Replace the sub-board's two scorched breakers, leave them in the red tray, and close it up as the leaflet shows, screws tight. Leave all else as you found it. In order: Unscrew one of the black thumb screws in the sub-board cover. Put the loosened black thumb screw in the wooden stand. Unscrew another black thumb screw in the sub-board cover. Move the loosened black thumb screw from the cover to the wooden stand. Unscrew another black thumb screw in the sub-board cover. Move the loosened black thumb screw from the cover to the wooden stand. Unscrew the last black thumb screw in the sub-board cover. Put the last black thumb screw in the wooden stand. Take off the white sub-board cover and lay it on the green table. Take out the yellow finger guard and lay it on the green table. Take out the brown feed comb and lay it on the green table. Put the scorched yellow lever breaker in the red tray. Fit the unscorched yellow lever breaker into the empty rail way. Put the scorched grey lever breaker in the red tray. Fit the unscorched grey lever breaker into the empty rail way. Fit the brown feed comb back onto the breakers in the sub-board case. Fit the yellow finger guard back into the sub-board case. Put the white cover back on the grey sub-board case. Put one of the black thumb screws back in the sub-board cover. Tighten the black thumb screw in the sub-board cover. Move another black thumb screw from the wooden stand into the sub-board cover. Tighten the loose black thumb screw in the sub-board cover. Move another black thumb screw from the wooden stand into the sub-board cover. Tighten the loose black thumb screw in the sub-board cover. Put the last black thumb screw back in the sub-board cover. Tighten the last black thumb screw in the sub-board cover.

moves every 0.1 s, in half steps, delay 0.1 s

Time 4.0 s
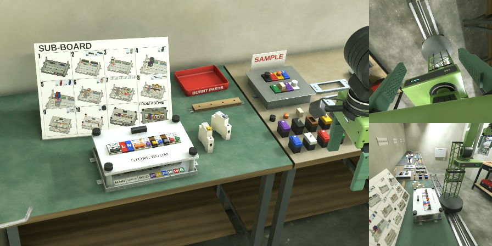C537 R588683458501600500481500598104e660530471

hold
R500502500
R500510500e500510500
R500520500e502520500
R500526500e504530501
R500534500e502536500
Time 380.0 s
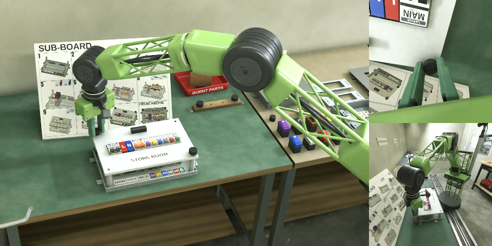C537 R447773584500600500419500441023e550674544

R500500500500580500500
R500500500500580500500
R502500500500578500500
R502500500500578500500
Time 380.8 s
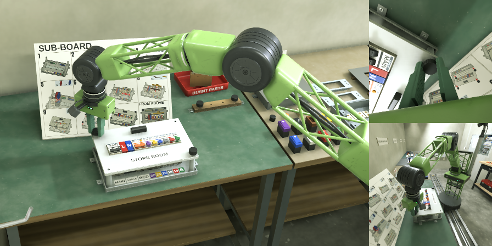C537 R447773584500600500417500556022e550674544

R502500500500580500500
R502500500500580500500
R502500500500578500500
R502500500500578500500
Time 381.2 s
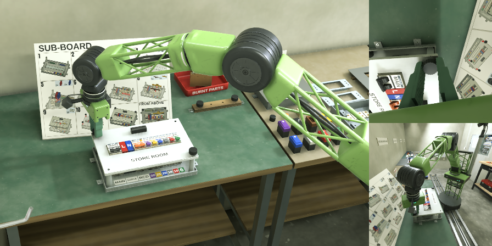C537 R447773584500600500457500590022e550674544

R502500500500580500500
R502500500500580500500
R502500500500578500500
R502500500500578500500
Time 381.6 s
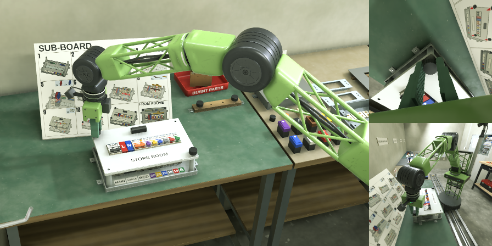C537 R447773584500600500524500597022e550674544

R502500500500580500500
R502500498500580500500
R502500498500578500500
R502500498500578500500
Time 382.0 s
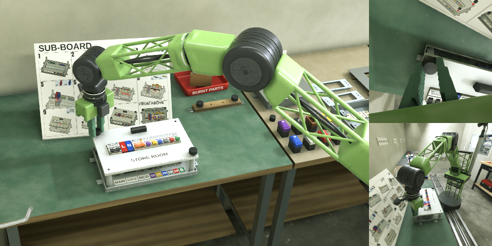C537 R447773584500600500570500571022e550674544

R502500500500580500500
R502500500500580500500
R502500498500580500500
R502500498500578500500
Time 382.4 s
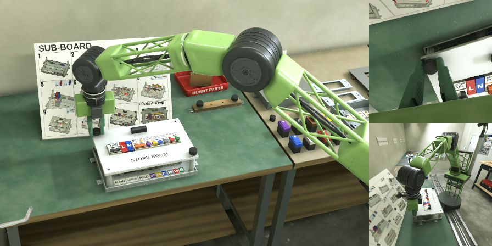C537 R447773584500600500599500510022e550674544

R502500498500578500500
R502500498500580500500
R502500498500580500500
R502500498500578500500
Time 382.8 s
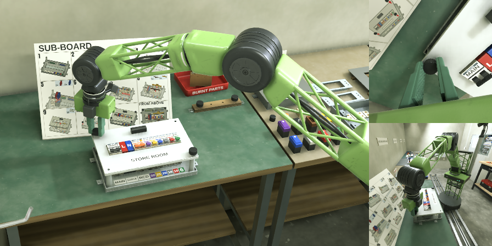C537 R447773584500600500587500452022e550674544

R502500500500578500500
R500500500500580500500
R500500498500580500500
R500500498500578502500
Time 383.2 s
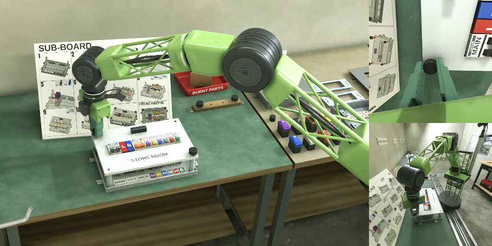C537 R447773584500600500551500414022e550675544

R500500500500578502500
R500500500500580500500
R500500500500574500510
R500500500500544500508
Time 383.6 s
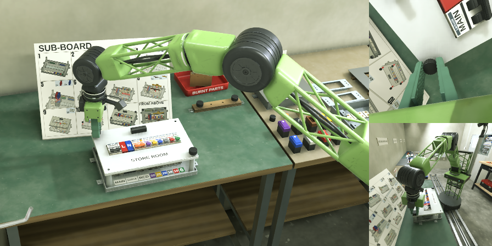C537 R447773584500600500493500400022e550674544

R500500500500514500500
hold
hold
hold
R500500500500466500500
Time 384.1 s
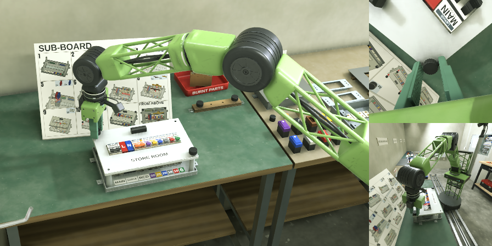C537 R447773584500600500480500402030e550674544

R500500500500432500500
R500500500500422500500
R500500500500422500500
R500500500500422500500
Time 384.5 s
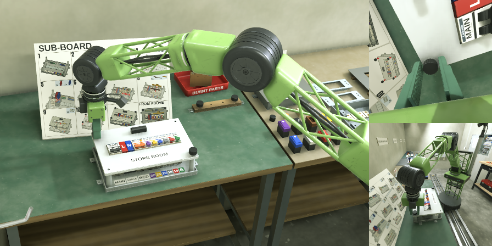C537 R447773584500600500528500404030e550674544

R500500500500422500500
R500500500500420500500
R500500500500420500500
R500500500500422500500
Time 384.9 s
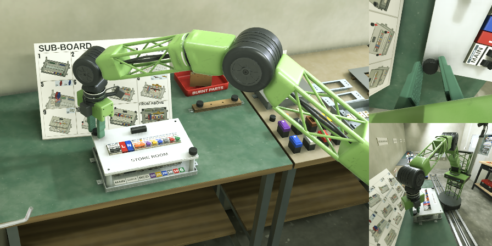C537 R447773584500600500583500444030e550674544

R500500500500422500500
R500500500500422500500
R500500500500420500500
R500500500500420500500
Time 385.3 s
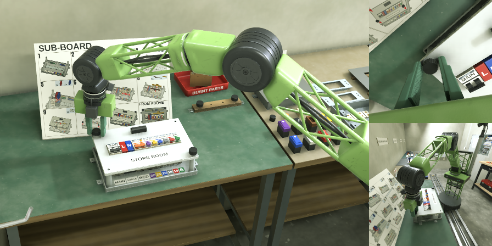C537 R447773584500600500600500501030e550674544

R500500500500422500500
R500500500500422500500
R500500500500422500500
R500500500502422500500
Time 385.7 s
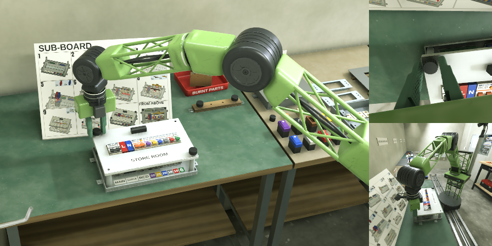C537 R447773584500600500582500558030e550674544

R500500500502420500500
R500500500500420498500
R502500500500422498500
R500500500500422500500
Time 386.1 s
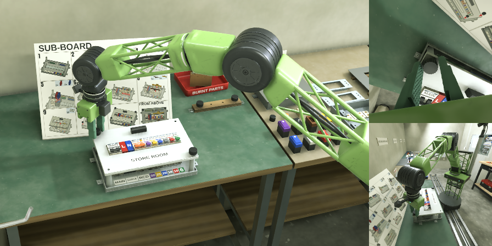C537 R447773584500600500534500594030e550674544

R500498500500420500500
R500502502500420500500
R500500500500422500500
R500498500500422500500
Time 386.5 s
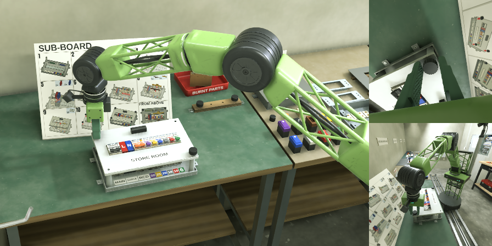C537 R447773584500600500474500597030e550674544

R500500500500422500500
R500500500500422500500
R500500500500420498500
R500500500500420498500
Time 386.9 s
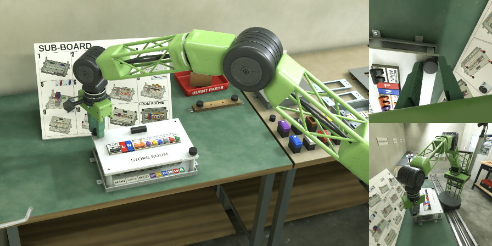C537 R447773584500600500423500564030e550674544

R500502500500422500500
R500500500500422500500
R500500500500422500500
R500500500500422500500
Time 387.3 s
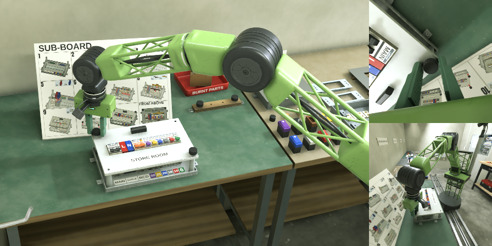C537 R447773584500600500401500517030e550674544

R500500500500420500500
R500500500500420500500
R500500500500422500500
R500500500500422500500
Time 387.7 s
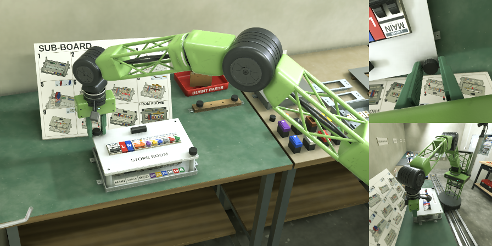C537 R447773584500600500410500457030e550674544

R500500500500420500500
R500500500500426500500
R500500500500456500500
R500500500500486500500
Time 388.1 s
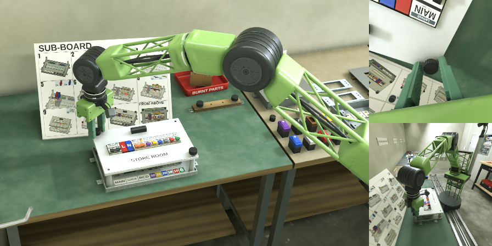C537 R447773584500600500447500415030e550674544

hold
hold
R500500500500534500480
R500500500500568500500
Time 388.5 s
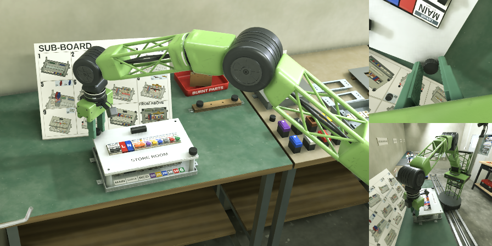C537 R447773584500600500440500420028e550674544

R500500500500578500500
R500500500500578500500
R500500500500580500500
R500500500500580500500
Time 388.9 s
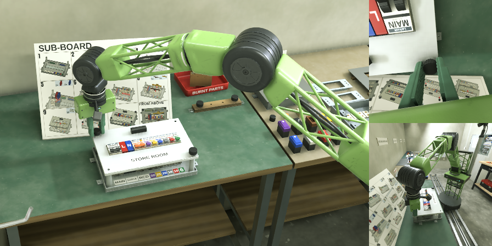C537 R447773584500600500405500469022e550674544

R500500500500578500500
R502500500500578500500
R502500500500580500500
R502500500500580500500
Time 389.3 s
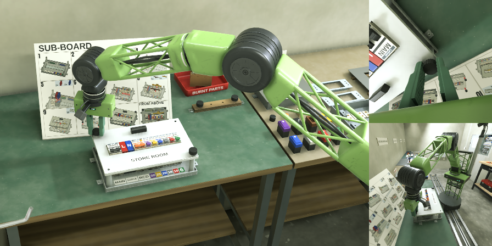C537 R447773584500600500404500529022e550674544

R502500500500578500500
R502500500500578500500
R502500500500580500500
R502500500500580500500
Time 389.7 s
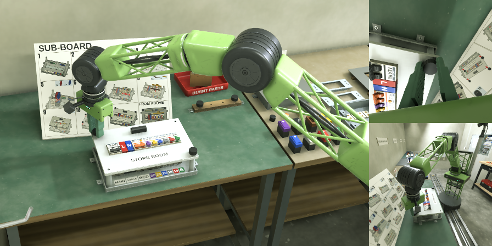C537 R447773584500600500432500573022e550675544

R502500500500578500500
R502500500500578500500
R502500500500580500500
R502500500502580500500
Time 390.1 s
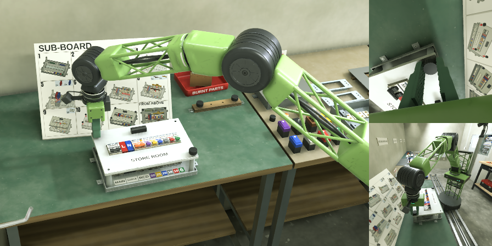C537 R447773584500600500494500600022e550675544

R502500500502580500500
R502500500500580500500
R502500500500582500500
R502500500500582500500
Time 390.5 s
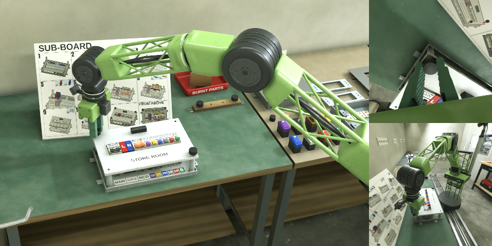C537 R447773584500600500551500586022e550675544

R502500498500582500500
R502500498500582500500
R502500500500558500500
R500500502502526500500
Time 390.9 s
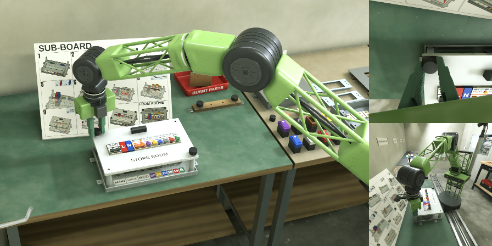C537 R447773584500600500588500548023e550674544

hold
hold
hold
R500500502500536500500
R500500502500570500500
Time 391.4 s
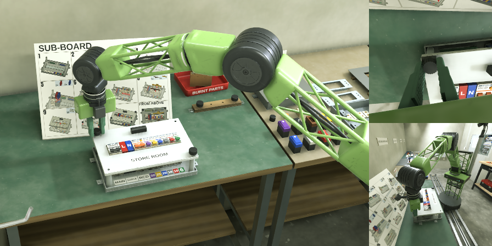C537 R447773584500600500591500542023e550674544

R502500500500580500500
R502500500500578500500
R502500500500550500500
R502500500500518500500
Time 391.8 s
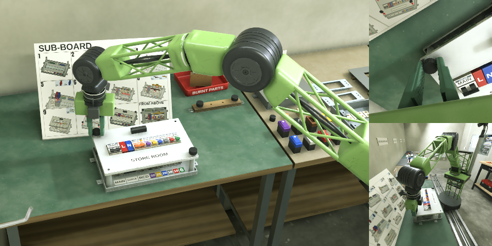C537 R447773584500600500599500489023e550674544

hold
hold
R502500500500536500500
R502500500500568500500
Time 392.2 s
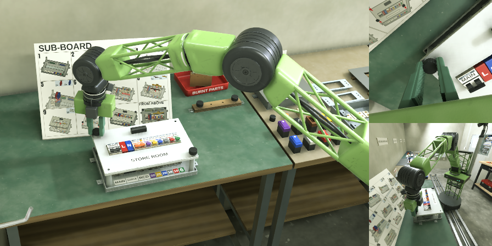C537 R447773584500600500598500482023e550674544

R502500500500580500500
R502500500500582500500
R502500500500582500510
R502500500500560500500
